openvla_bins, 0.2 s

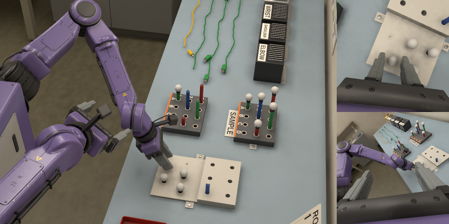R -141 21 1233, 34 -24 91, 78 62 -13, 94. L -4 147 1638, 46 65 61, 2 68 -73, 36. Camera 1264, 0 -73 -68

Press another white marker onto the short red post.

128 128 128 128 128 128 255 128 132 132 128 128 128 98
